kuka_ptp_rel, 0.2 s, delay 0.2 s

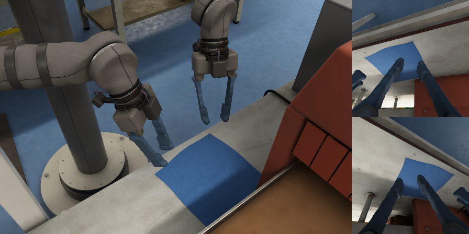R joints 64 5 -82 78 79 -83 50, 570 125 810, 25 26 -93, -73 69 0, 32. L joints 25 49 -34 112 77 -98 51, 528 292 809, 34 -10 -93, 30 95 0, 32. Camera 945 -38 1356, -61 32 -73, 46 89 0

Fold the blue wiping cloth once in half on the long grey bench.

R: PTP_REL {A1 -3.93, A2 1.59, A3 0.38, A4 -0.21, A5 -6.65, A6 9.56, A7 -8.52}
L: PTP_REL {A1 -5.48, A2 -0.61, A3 1.98, A4 -1.44, A5 -7.12, A6 11.93, A7 -10.82}
